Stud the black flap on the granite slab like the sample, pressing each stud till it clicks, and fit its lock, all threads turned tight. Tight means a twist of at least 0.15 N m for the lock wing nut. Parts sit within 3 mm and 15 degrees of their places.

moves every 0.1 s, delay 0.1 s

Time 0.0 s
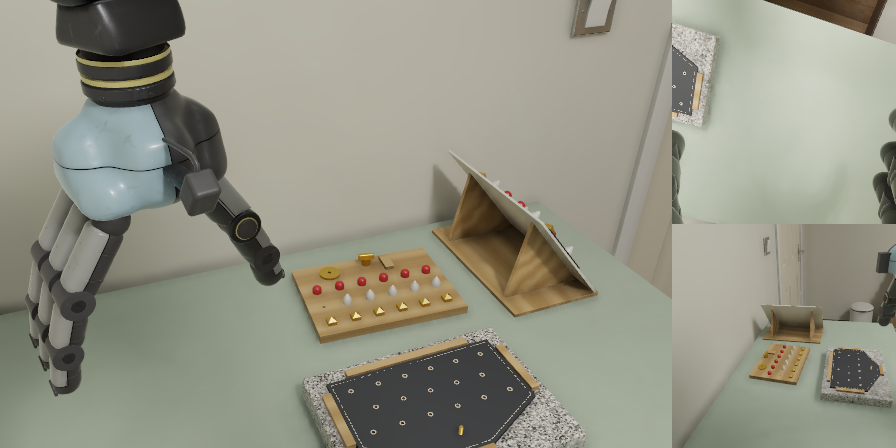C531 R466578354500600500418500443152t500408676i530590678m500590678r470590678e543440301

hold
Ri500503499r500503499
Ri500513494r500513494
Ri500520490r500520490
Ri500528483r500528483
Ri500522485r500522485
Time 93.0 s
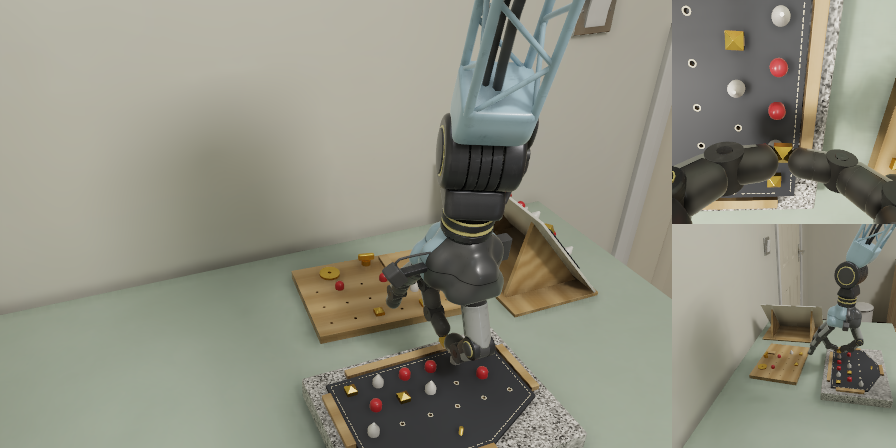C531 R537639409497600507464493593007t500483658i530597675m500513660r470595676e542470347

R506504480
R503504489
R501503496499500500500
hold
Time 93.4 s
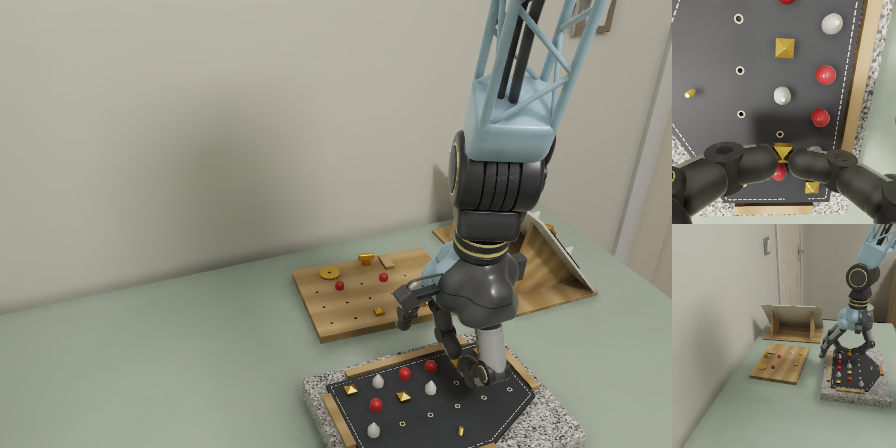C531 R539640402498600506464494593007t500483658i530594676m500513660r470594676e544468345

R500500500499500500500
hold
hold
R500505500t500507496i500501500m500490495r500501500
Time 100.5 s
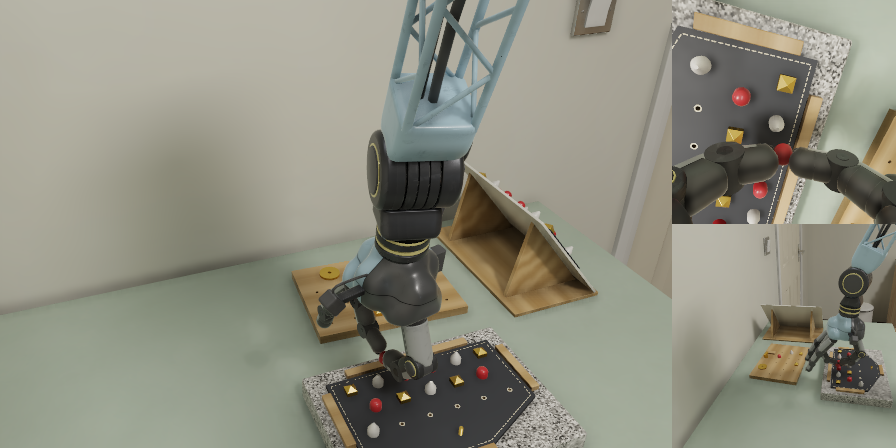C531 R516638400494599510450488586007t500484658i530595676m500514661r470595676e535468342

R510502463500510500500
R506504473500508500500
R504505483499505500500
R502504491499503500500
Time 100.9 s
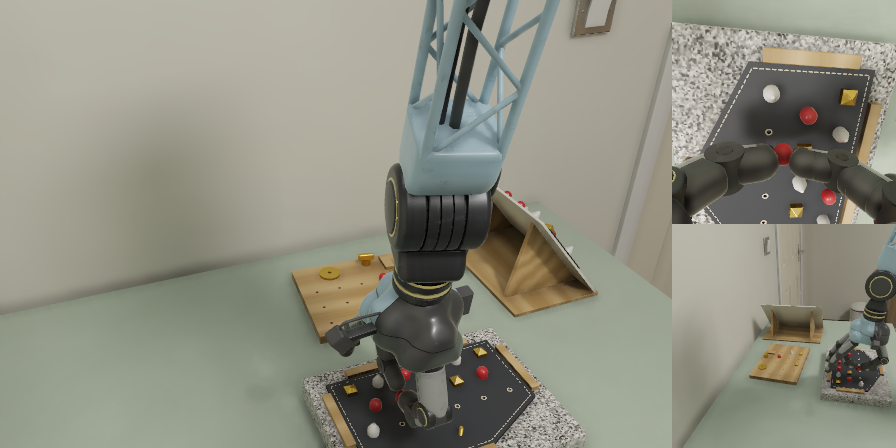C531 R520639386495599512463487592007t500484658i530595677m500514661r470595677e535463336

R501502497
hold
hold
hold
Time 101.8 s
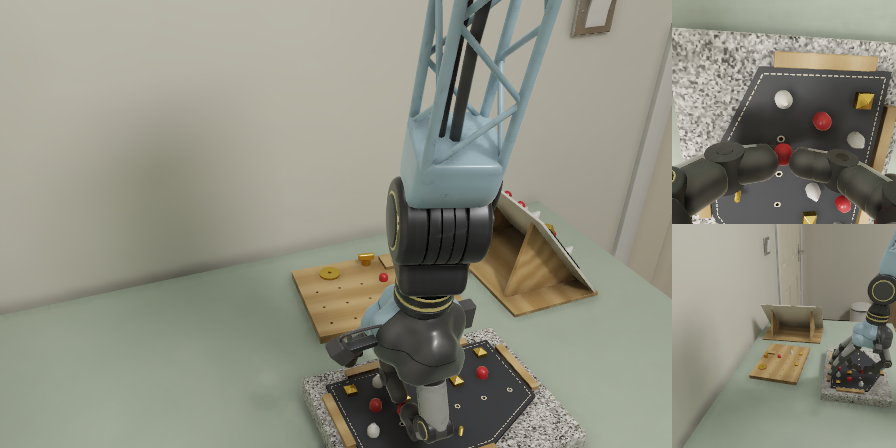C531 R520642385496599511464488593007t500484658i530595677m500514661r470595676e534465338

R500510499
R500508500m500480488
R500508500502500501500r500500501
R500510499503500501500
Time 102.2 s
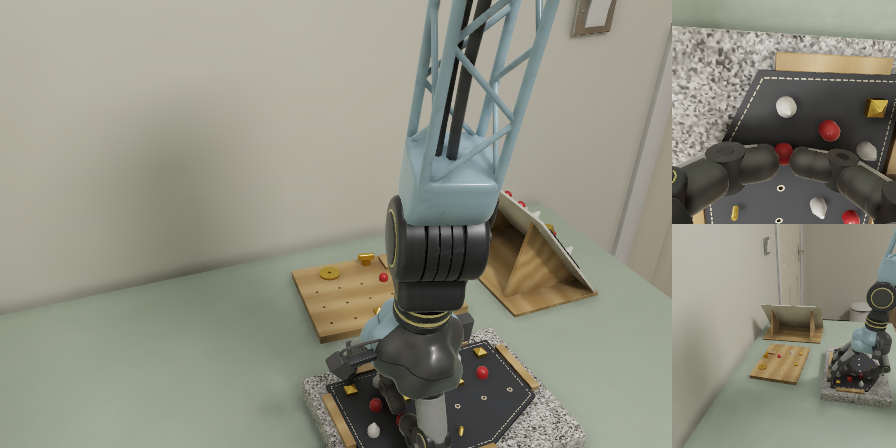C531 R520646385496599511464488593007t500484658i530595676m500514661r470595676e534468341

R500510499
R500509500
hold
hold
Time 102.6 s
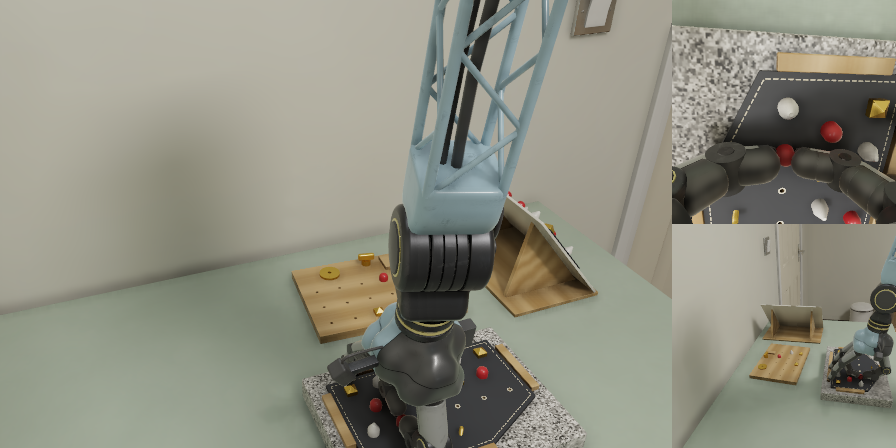C531 R520647385495599514464485592008t500485656i530595676m500516660r470595676e535468342

R500505500t500506498m500488495
R500503500t500500501m500499500
R500502500t500499500m500501500
R500500500
R500499500t500498499
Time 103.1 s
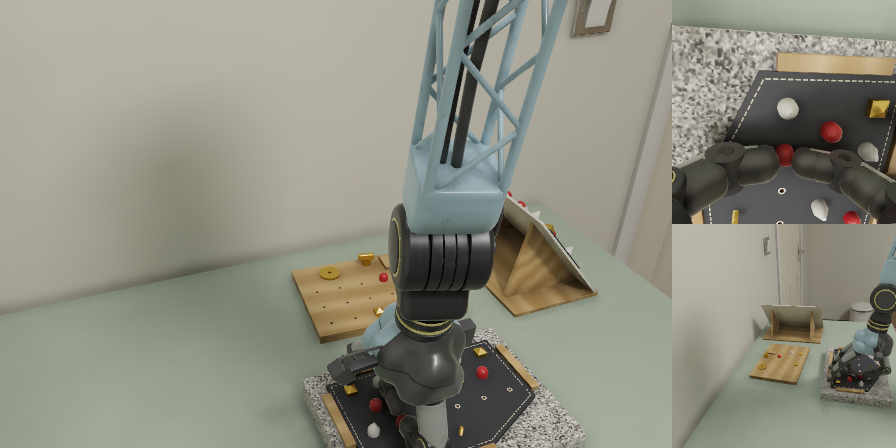C531 R520647385495599514464485592008t500484657i530595676m500516660r470595676e535468342

R500497500i500502499m500502500r500502499
R500490500500499500500t500499500
R500484503500496500500t500499501i500510495r500510495
R500483518499485500500t500498501i500518490r500517490
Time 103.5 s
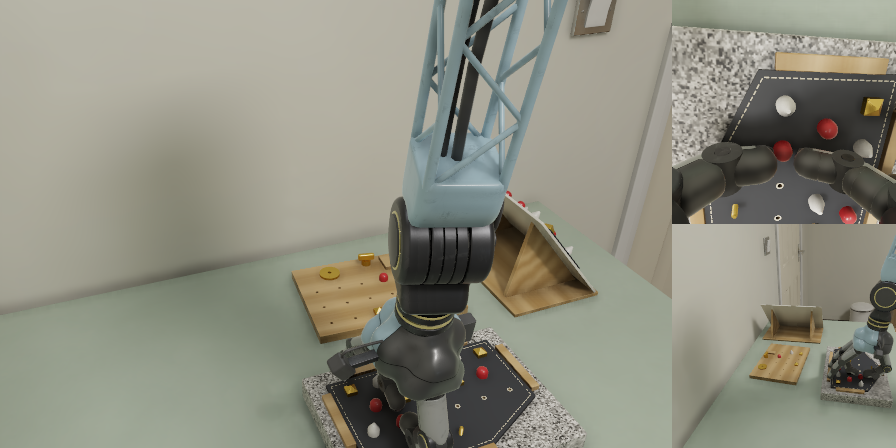C531 R520644385494599514463485592012t500483656i530596675m500518660r470597676e535467340

R499486535498474499500t500498501i500518490r500516490e518500510
R498492549498467498500i500514491r500516489
R497496552498465498500t500499501i500511492m500499500r500513490
R498499553498464498500i500509493r500510492
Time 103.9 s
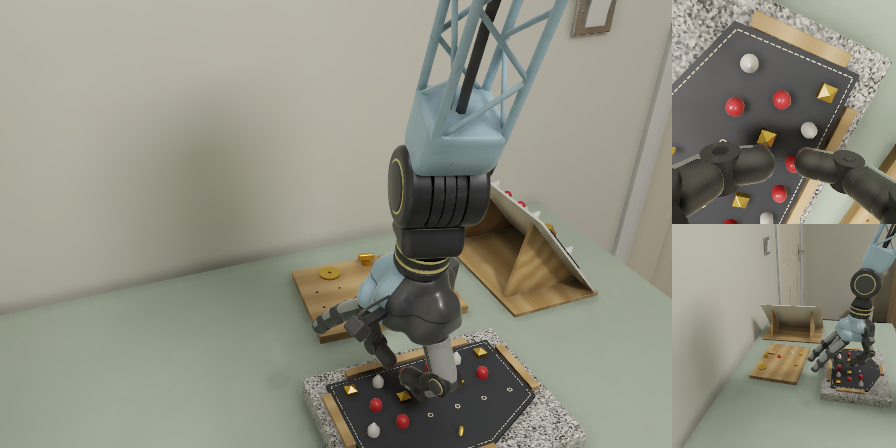C531 R519640400492599509431488571013t500481657i530616664m500518660r470616664e541466343

R498500553499464499500r500506495
R497500552499464499500i500503497
R497500552500465498500i500501499
R497501551500466498500i500501499
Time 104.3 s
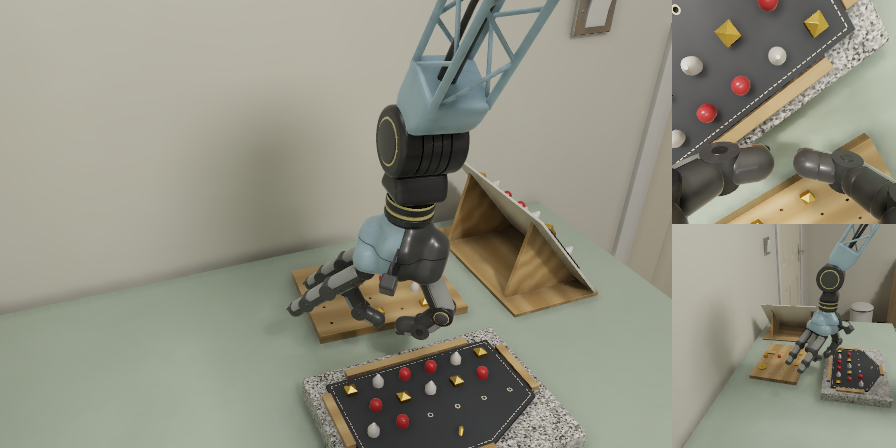C531 R518639421492600502404492527013t500481658i530623658m500517660r470624657e551476355

R497502548500467498500
R498504541501472499500
R498506532501478499500
R498508520501485499500
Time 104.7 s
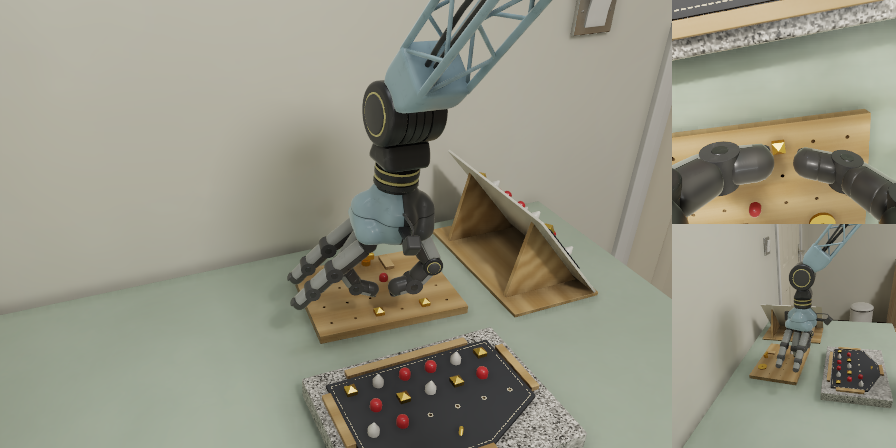C531 R517641440494600498402494483013t500481658i530625657m500517660r470624657e557489366

R498508510501490500500
R499505503
R500501500501499500500
R500500500
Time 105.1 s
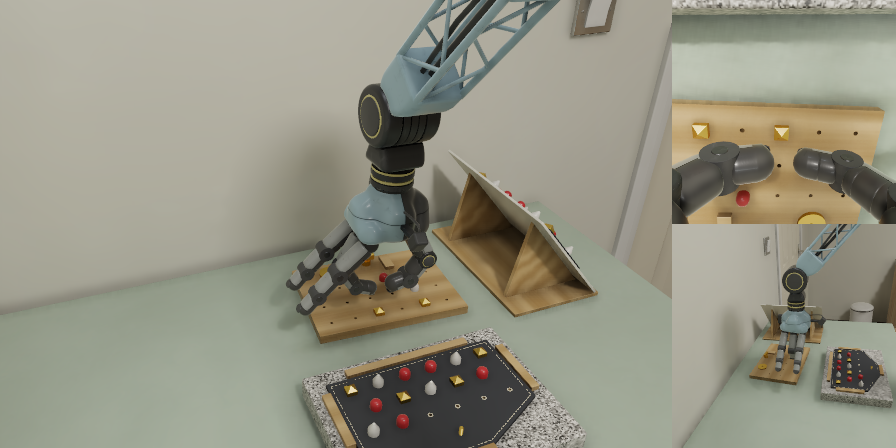C531 R517643444495600498405494470013t500481658i530625657m500517660r470624657e558495370

hold
hold
hold
R500507500
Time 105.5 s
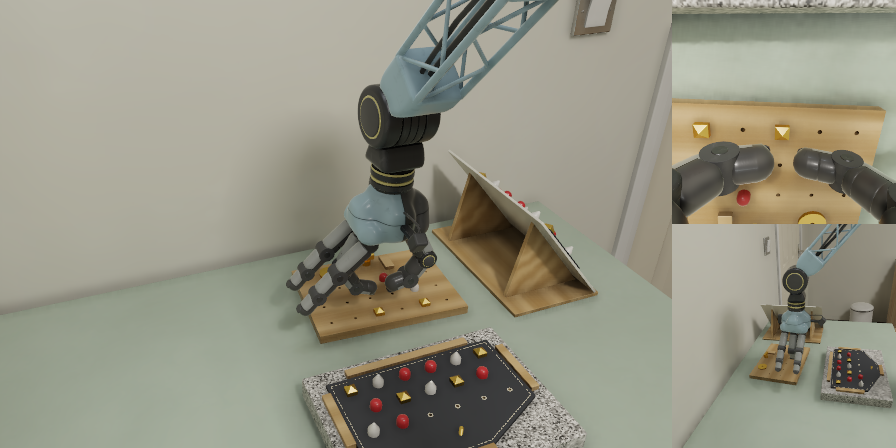C531 R517643444495600498405495470013t500481658i530625657m500517660r470624657e558495369

R500514500
R500520500
R500519500
R500515500
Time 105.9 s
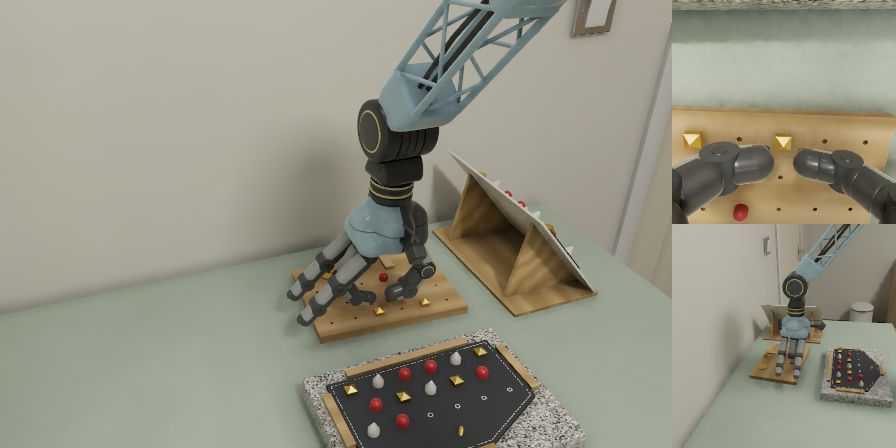C531 R517649444495600498405495470013t500481658i530625657m500517660r470624657e557498371

R500509500t500502500m500498500
R500505500t500505500m500495500
Rm500495500
R500502500t500504500m500495500
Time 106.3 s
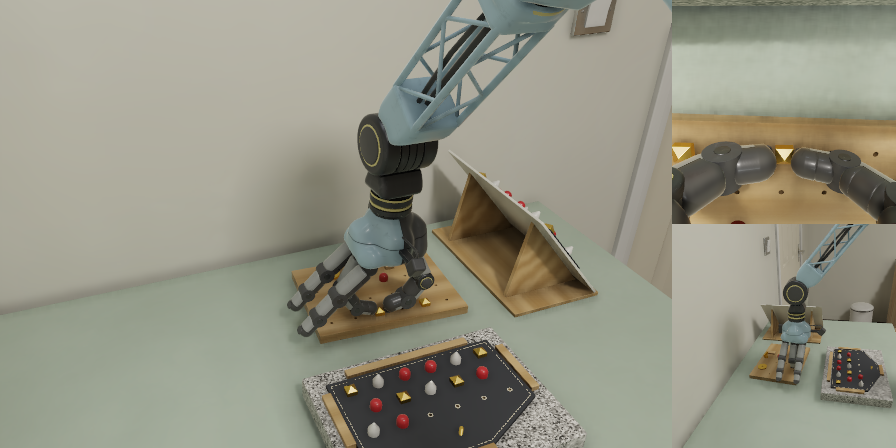C531 R517653444495600498405495470008t500483658i530625657m500514660r470624657e557501373

Rt500499500m500499499
Rt500500499i500497503m500496498r500497503
Ri500493506r500493506
Rt500502499
hold
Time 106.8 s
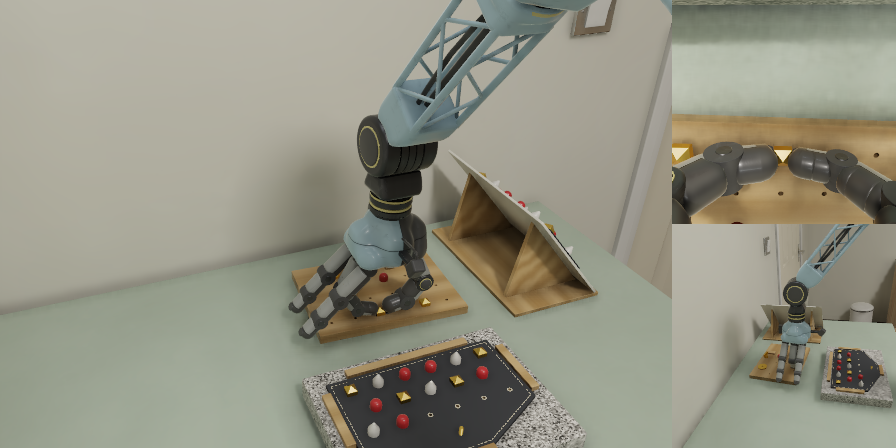C531 R517653444495600498405495470007t500483658i530620661m500513660r470620661e557501373

Ri500496503r500496503
Ri500495503r500495503
hold
Ri500495503r500496503
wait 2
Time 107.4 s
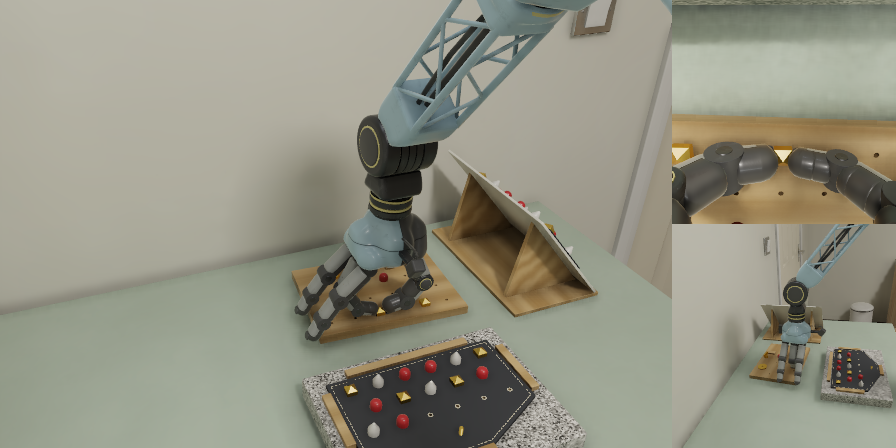C531 R517653444495600499405495470007t500483658i530613666m500513660r470613666e557501373

R501499501t500504498i500498502m500494497r500497502
R501497500t500505497i500494504m500491495r500496503
R501490500500501500500i500492505r500494504
R500482498500504500500t500506497i500492505r500493504
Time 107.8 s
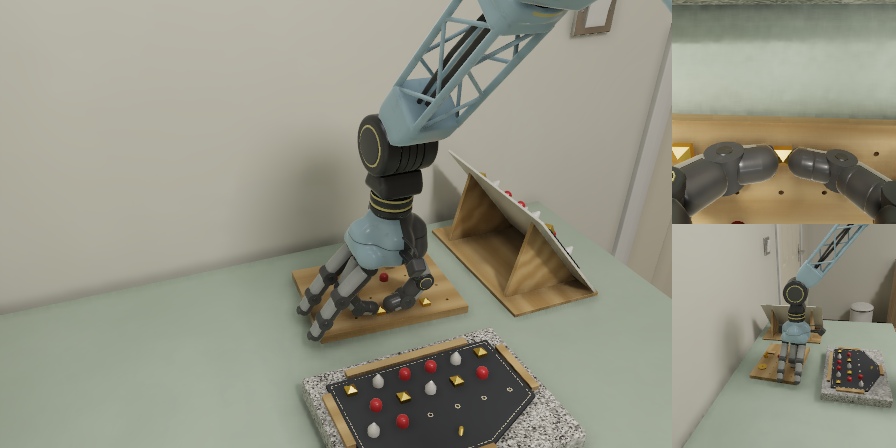C531 R517653444495600498405495470007t500483658i530610668m500513660r470610668e557501373

R502472491500514501500i500492504r500495503
R504467479500526502500i500493503r500495503
R508473465500533502500i500495503r500495502
R510484454499536502500i500496502r500496502
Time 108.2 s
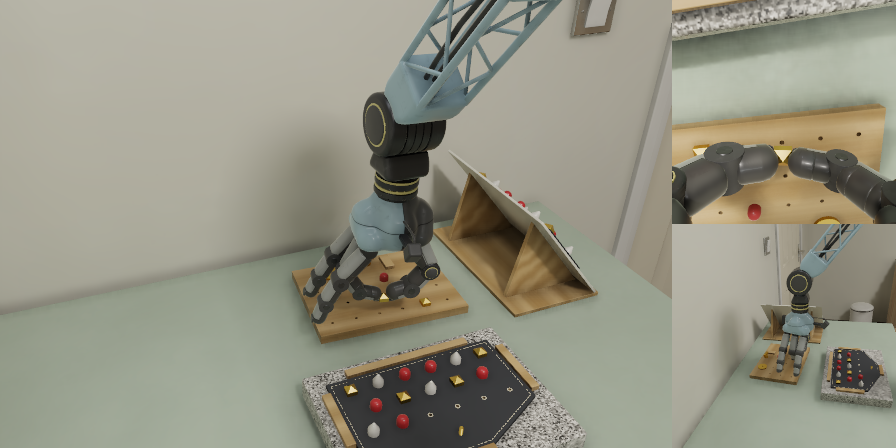C531 R518643440494600500401494490006t500483658i530599674m500513660r470603673e557491367

R512494449499536502500e486465471
R512498448500536501500r500496502e483469471
R511500446500536501500e483473472
R511500447500536501500
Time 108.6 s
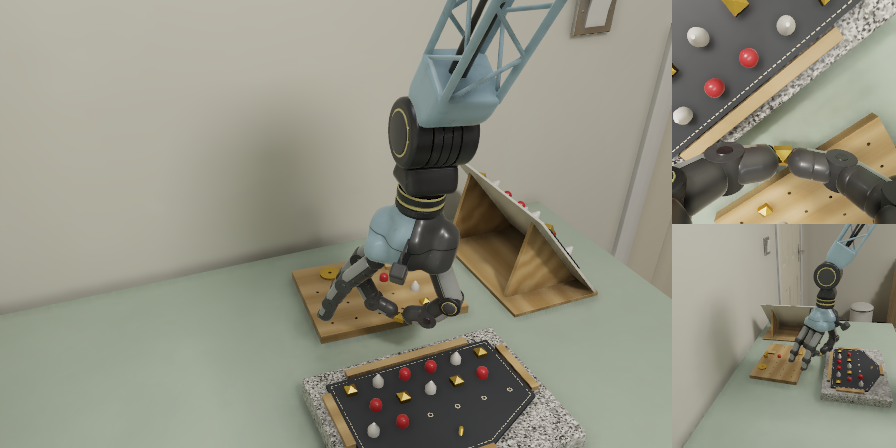C531 R522639420492600504409491541006t500484658i530595676m500513660r470599675e552475355

R511500449500535501500
R510500452500533501500
R509502459500528501500
R507503468500522500500
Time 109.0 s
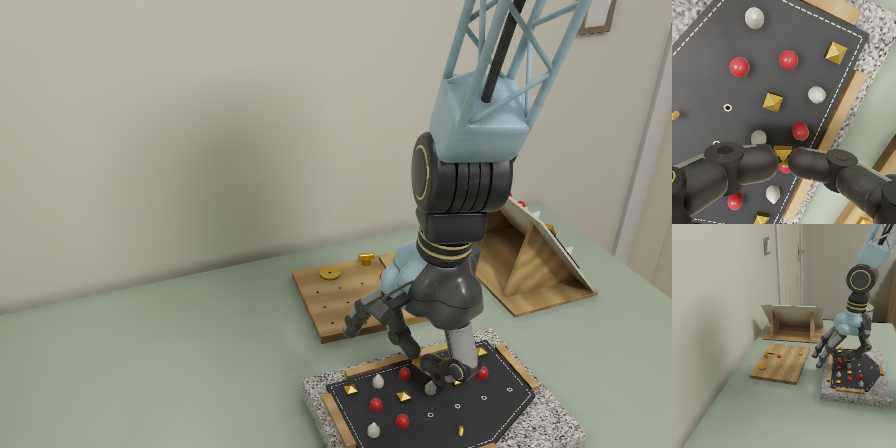C531 R527639399493599509442488580006t500484658i530595676m500513660r470596676e546466344

R504504478500515500500
R502504487500509500500
R502503494
R501501499499501499500
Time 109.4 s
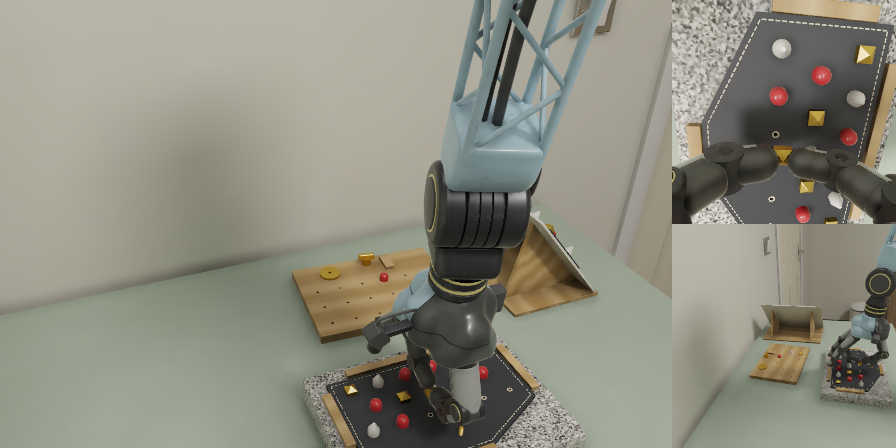C531 R529640389495599512463487592006t500484658i530595676m500513660r470596676e542463340

hold
R499500500
hold
hold
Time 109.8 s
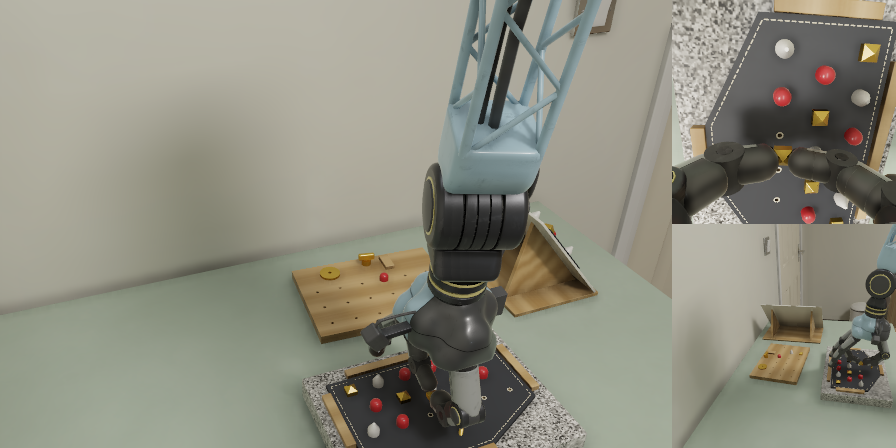C531 R529640388496599511464488593006t500484658i530595676m500513660r470596676e541463339

R499505500t500508495i500501499m500487493
R498511499t500510494m500485492
R499513499i500500499m500484491r500499500
R499512500i500499500
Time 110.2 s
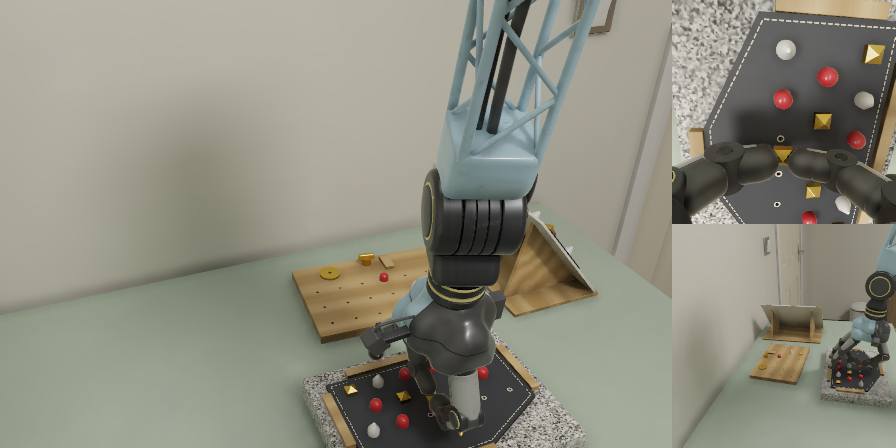C531 R529642388496599511464488593006t500484658i530595676m500513660r470596676e540465341

R500509500501500501500
R500508500
R501508500502500501500
R500510499502500501500
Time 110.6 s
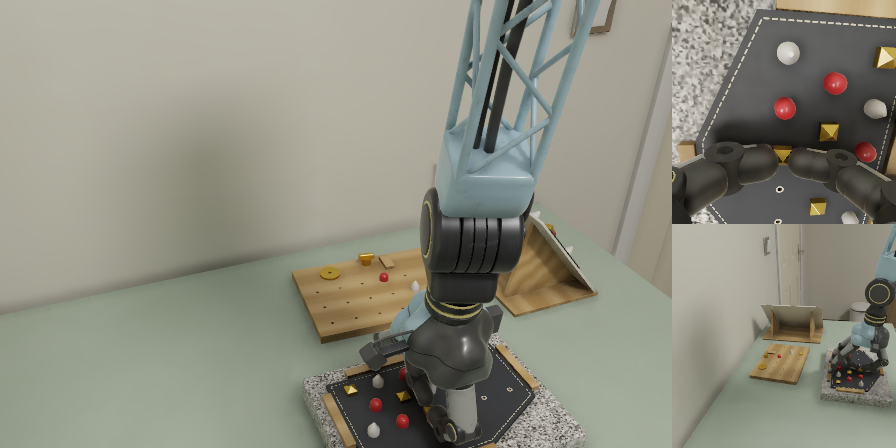C531 R528647388495599512464488593006t500484658i530595676m500513661r470595676e541468344

R500509499
R500508500500500500500
hold
hold
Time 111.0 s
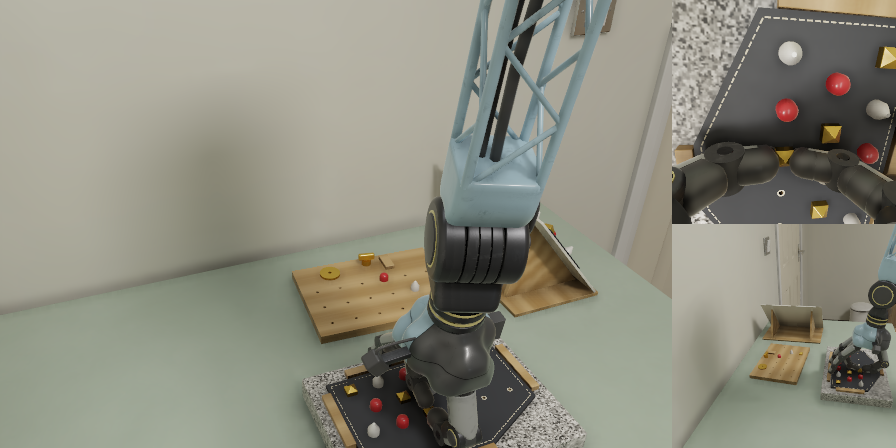C531 R529647388494599515464484592007t500484656i530595675m500514660r470596676e543468346

R500505500t500507497m500487493
R500503500t500502499m500495498
R500502500t500499500i500501500m500500501r500500501
R500501500i500501500m500501500r500501500
R500499500t500499500i500499500r500499500
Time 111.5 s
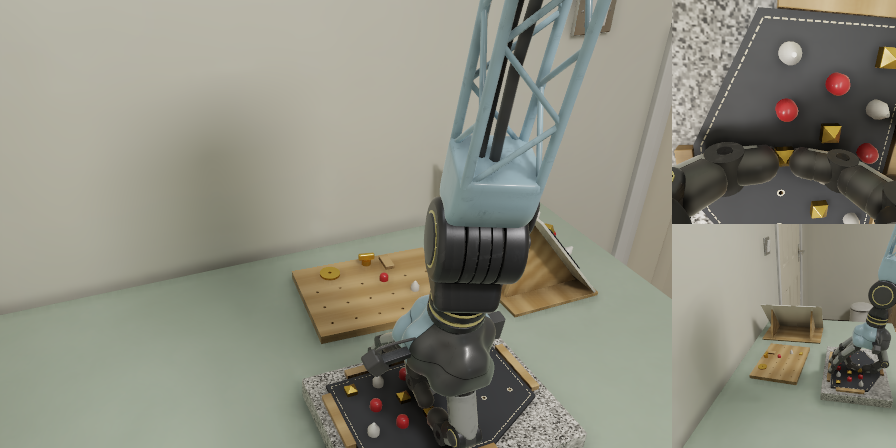C531 R528647388494599515464484592007t500484656i530596675m500514660r470596676e543468345

R500497500t500498500i500499500m500502500r500501499
R500491500499499500500i500503498m500503500r500503498
R500484503499496500500i500510495r500510495
R502482518499486499500t500499501i500518491r500516491
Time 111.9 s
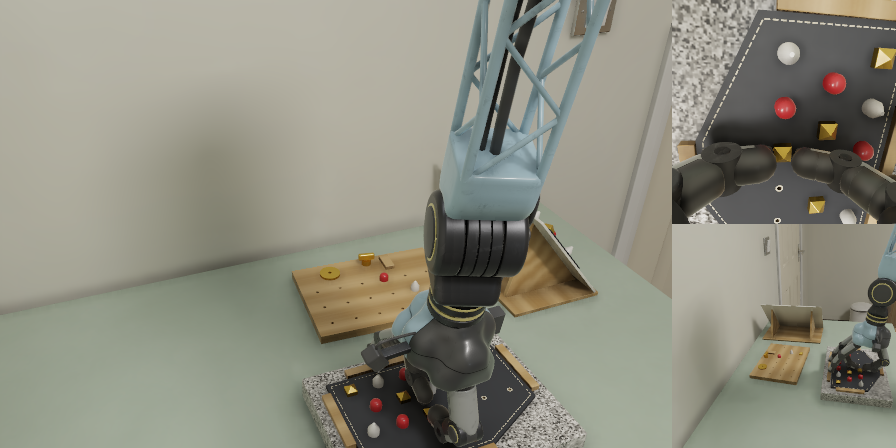C531 R528645388494599514463485592011t500482657i530597674m500516660r470598675e543467344

R505485535499474499500t500499501i500516491r500516490
R506491549498467499500i500516489r500516489
R507495555498464498500i500512491r500513490
R506499556498463498500i500509493r500509493e527522528
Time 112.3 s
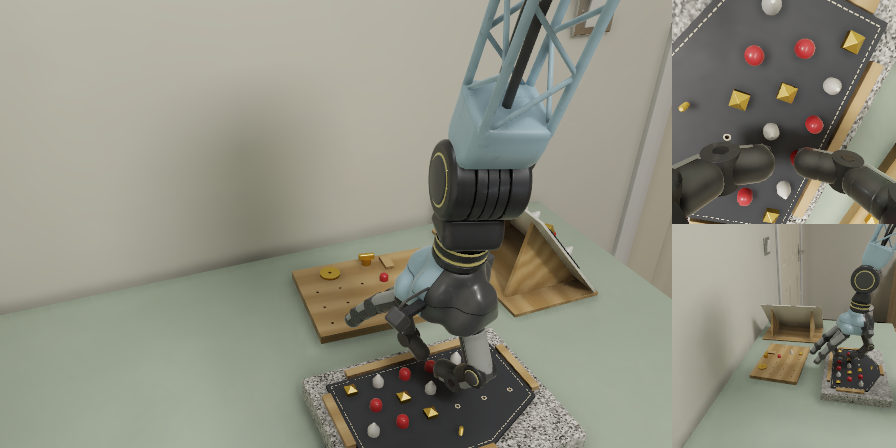C531 R530640403492599509431488572013t500481657i530616663m500517660r470617663e551466346

R506500556499464498500i500506496r500505496
R507500556500464499500
R506500555500464498500r500501499
R505501553500465498500
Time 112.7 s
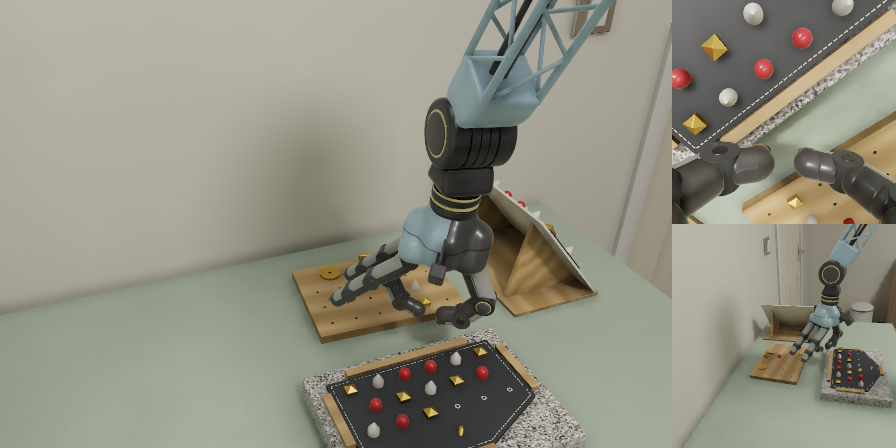C531 R533639427491600502404491526013t500481658i530624657m500517660r470625657e562476358

R504502550500468498500
R504504542501473499500r500502498
R504506532501478499500
R502508519501485499500
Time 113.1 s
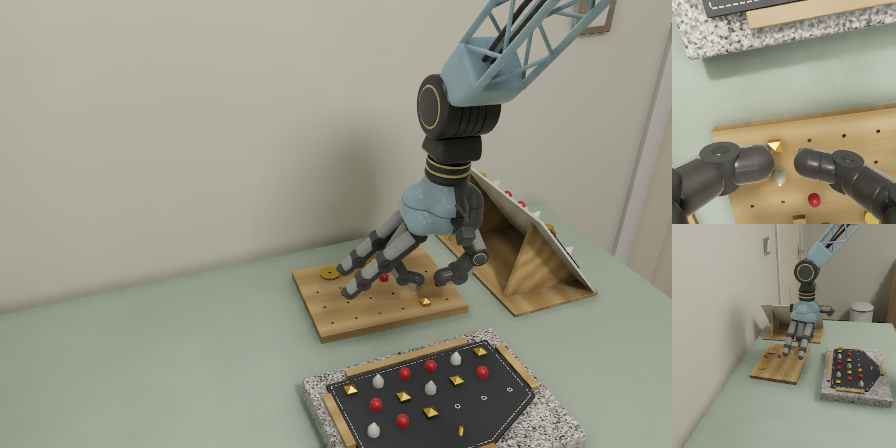C531 R535641446494600498402494482013t500481658i530624657m500517660r470622659e569490368

R500508510501491499500
R499505503501496500500
hold
R500500500
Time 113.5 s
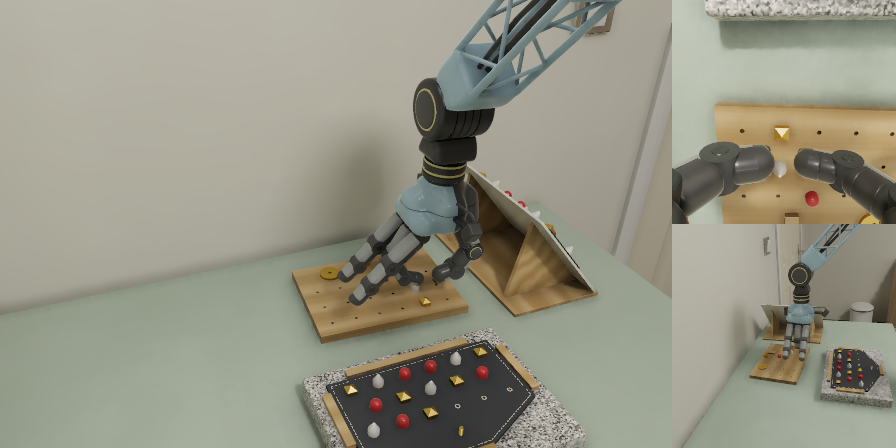C531 R535643450495600498405494470013t500481658i530624657m500517660r470622659e571496372

hold
R500500500
hold
hold
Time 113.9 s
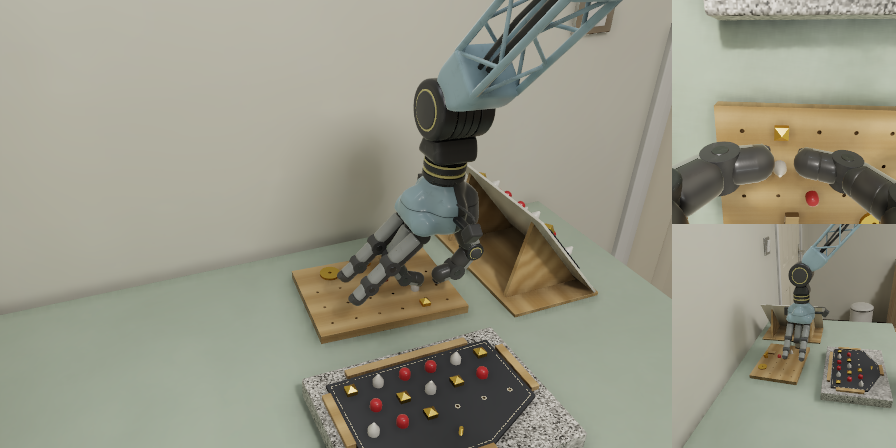C531 R535643450495600498405494471013t500481658i530624657m500517660r470622659e571496372

R500499500
hold
hold
hold
R500508500500499500500
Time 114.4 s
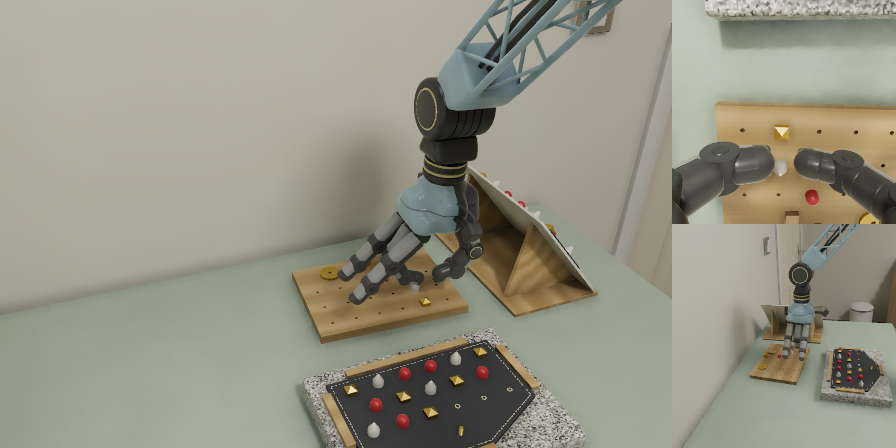C531 R535643450495600498405494471013t500481658i530624657m500517660r470622659e571496371

R500515500
R500521501
R500520501
R500516499
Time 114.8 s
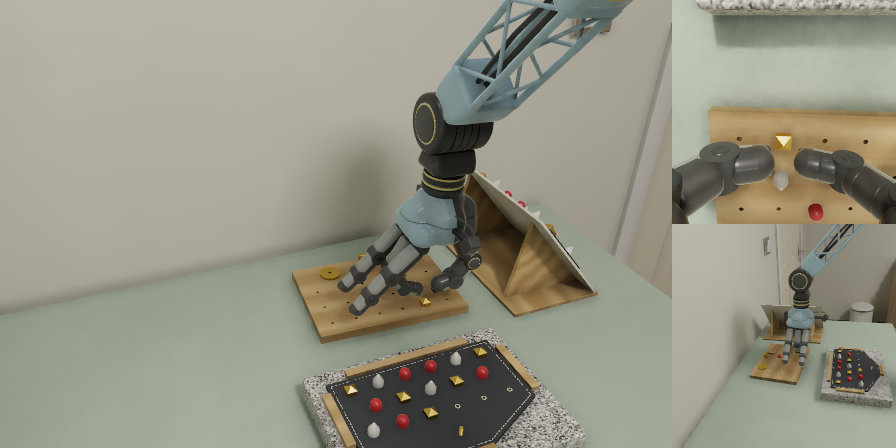C531 R535649450495600498405494470013t500481658i530624657m500517660r470622659e571499373

R499510499t500501500m500498499
R499505499t500505500m500495499
R500503500m500495500
Rm500495500
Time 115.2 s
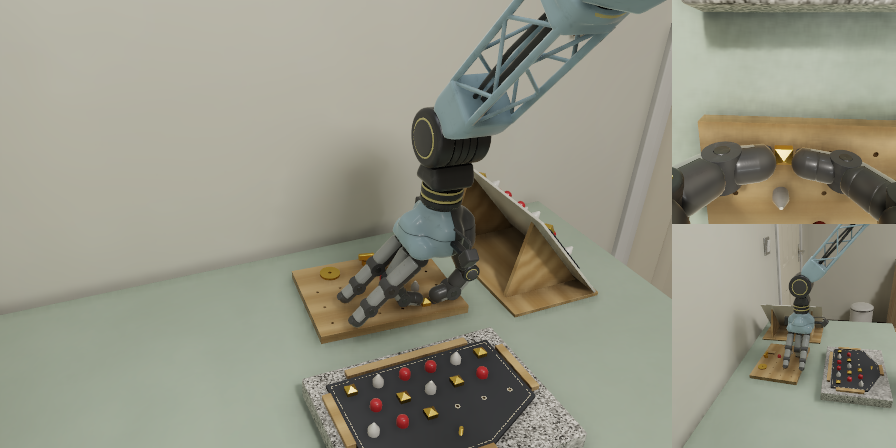C531 R535653450495600498405494470008t500483658i530624657m500515660r470622659e570503375

Rt500499500m500499500
Rt500500499i500497503m500497498r500501499
Ri500494505r500498502
Rt500502499m500497498r500497502
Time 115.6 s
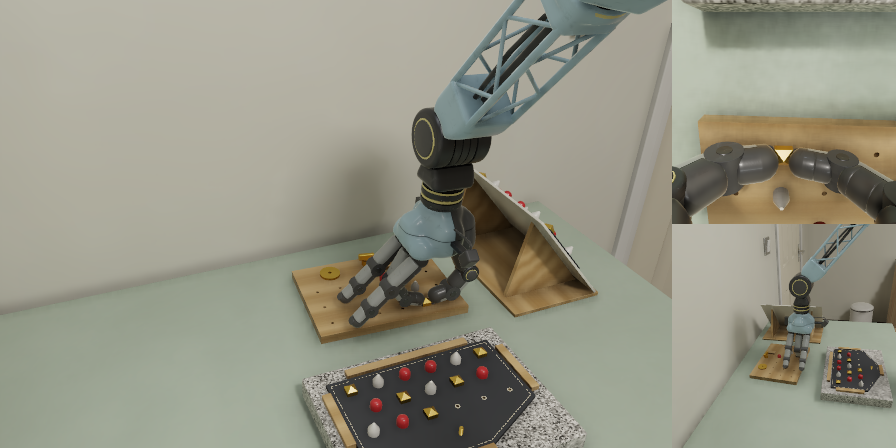C531 R535653450495600498405494470007t500483658i530623658m500514660r470622660e570503375

R500499500i500495504m500495498r500496503
R500497500t500503498i500493506m500494497r500496503
R500490500t500504498i500492506m500493497r500498502
R500482498500503500500t500505498i500492506r500498501
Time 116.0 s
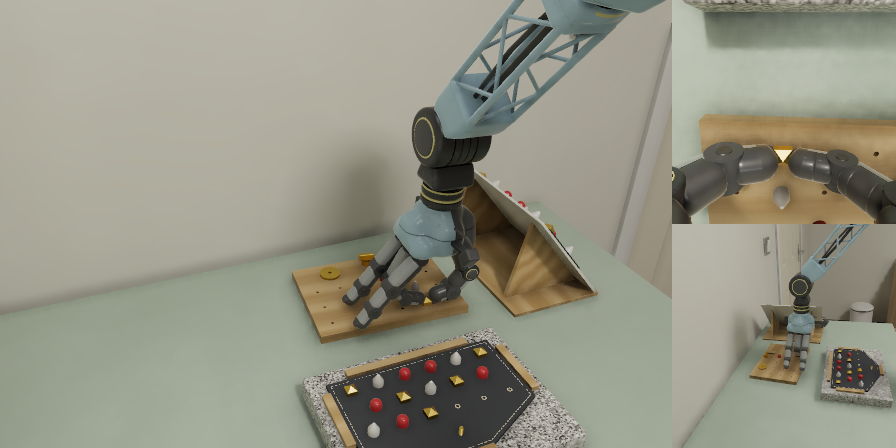C531 R535653450495600498405494470007t500483658i530616665m500513660r470613667e570502375

R500471490500515500500t500505497m500492496r500498501
R501466479500526501500t500506497i500494504r500497502
R502472464500533502500m500491496r500493504
R503485451499536502500
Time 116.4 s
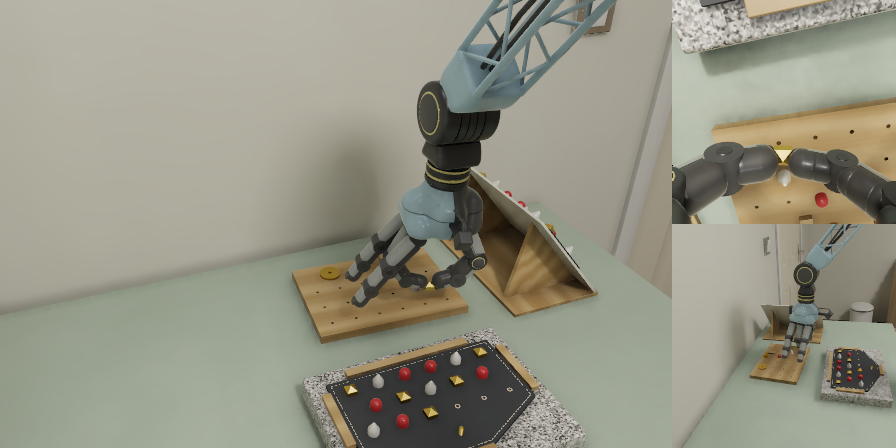C531 R535641444494600501400494495007t500484658i530608670m500513660r470610668e569492369

R503495446499537502500i500497501r500494504
R502498445500536502500i500498501r500494503
R503500444500536501500i500497502
R504500445500536501500i500495502r500497501
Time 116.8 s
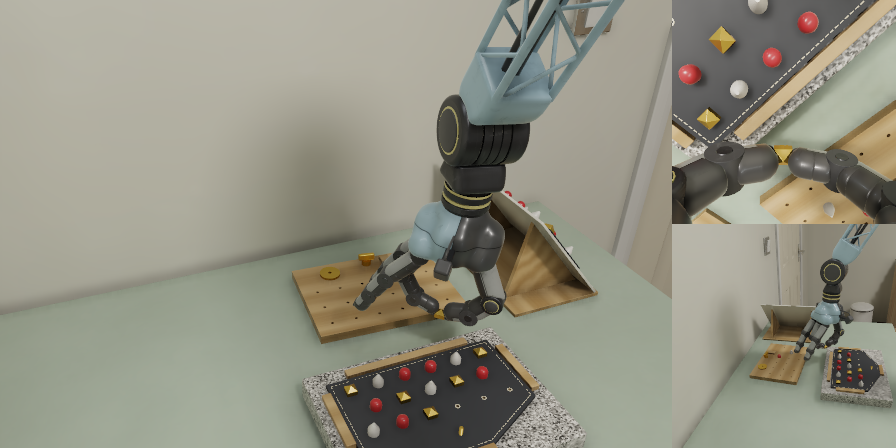C531 R536639422492600505412490546007t500484658i530604672m500513660r470602674e563476357

R502500447500535501500i500497502r500496501
R503500450500533501500i500498501r500496502
R502502457500528501500i500497501r500495502
R501503466500522500500i500499500
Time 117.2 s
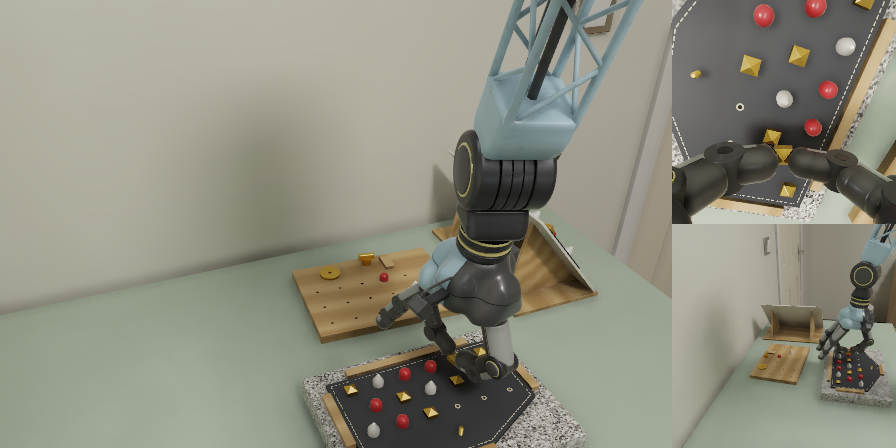C531 R538639400494599510446488583006t500484658i530601674m500513660r470597675e555466347

R501504478500515500500i500499500
R500504487500509500500i500497501
R501503494
hold
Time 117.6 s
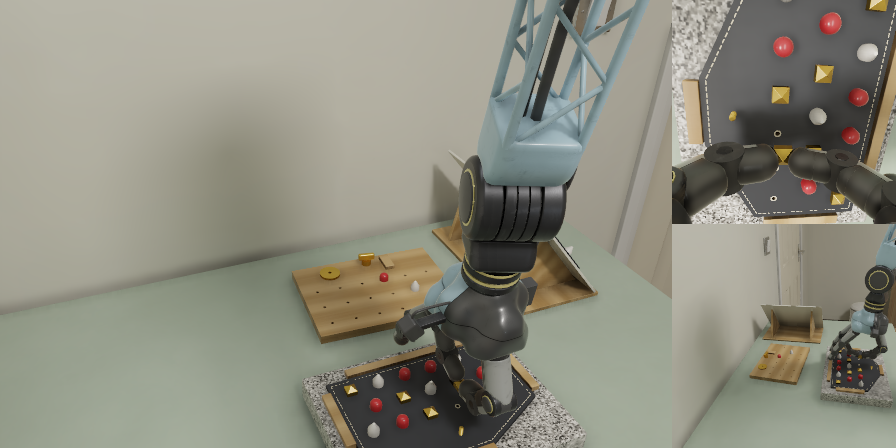C531 R538640392495599512463487592006t500484658i530597675m500513660r470594676e550463343

hold
hold
hold
R500500500500501500500
R499503500t500508496m500487493r500502499
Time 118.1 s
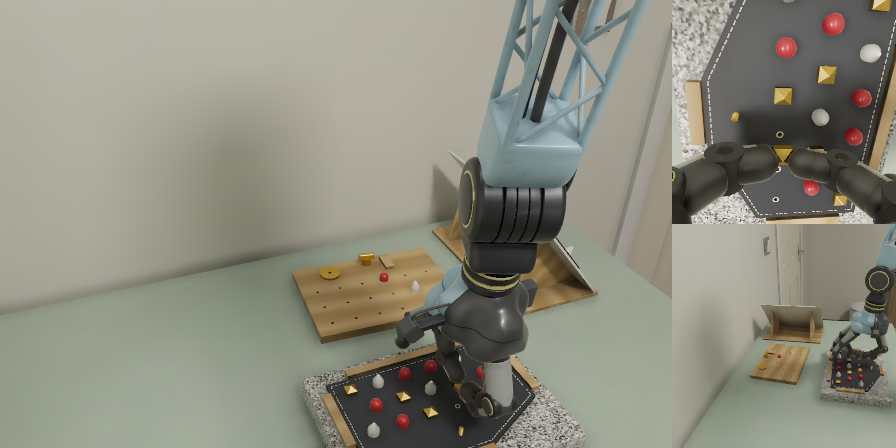C531 R538640392496599511463488592006t500484658i530596676m500513660r470594676e549463343

R498508499t500509494m500485491r500501500
R498512499t500510494
R499513499m500484491
R500511500i500499500r500499500
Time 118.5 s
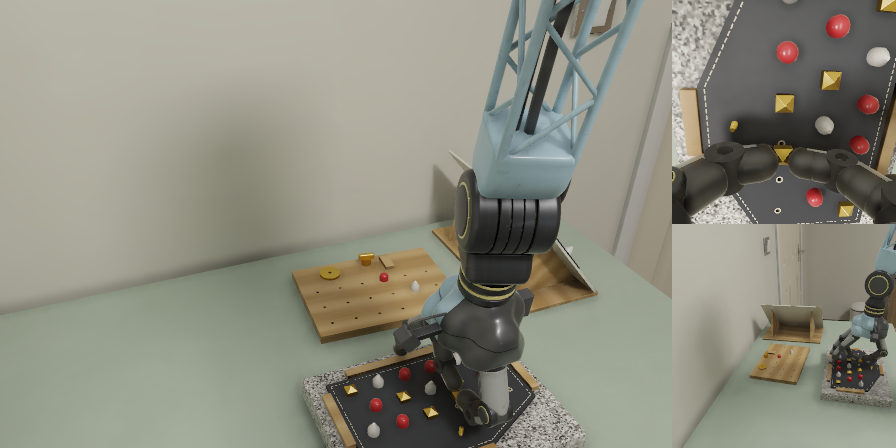C531 R537644392496599511464488592006t500484658i530596676m500513660r470595676e549466345

R500509500
R500508500501500500500
R500510499502500501500
R500510499502500501500
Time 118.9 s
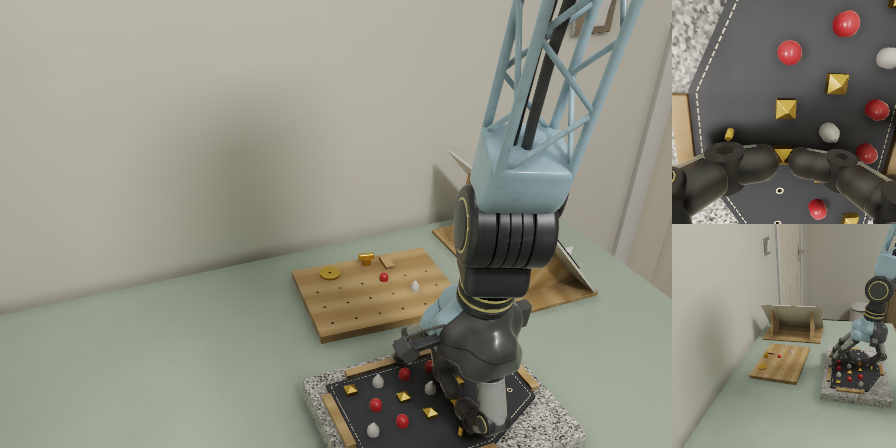C531 R537647392495599513464486592006t500484658i530595676m500514660r470595676e549468348

hold
R500508500
hold
hold
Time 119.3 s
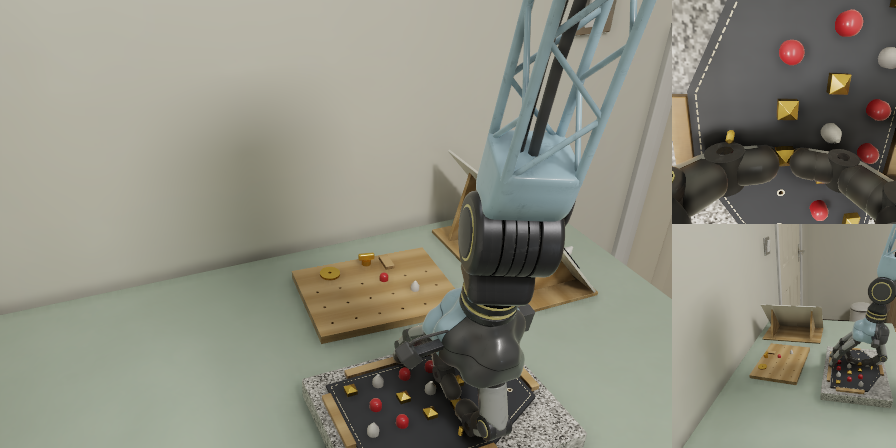C531 R537648392494599515464484592007t500484656i530596675m500514660r470595676e551469349

R500506500t500505498m500491496
R500504500t500500501i500499500m500499500r500499500
R500502500t500499500i500499500m500501500r500499500
R500501500i500500501r500500501
R500499500t500498500i500500501m500502500r500500501
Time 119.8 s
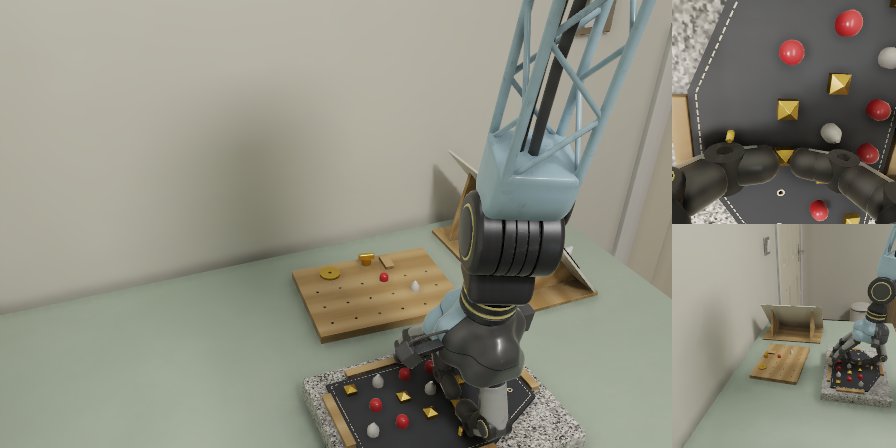C531 R537648392494599515464484592007t500484657i530596675m500514660r470595675e551469348

R500497500t500498500i500502499m500502500r500502499
R500492500t500499500
R499486502499498500500t500499500i500508496m500501500r500508496
R497482515499493500500t500499501i500517490m500501500r500517490
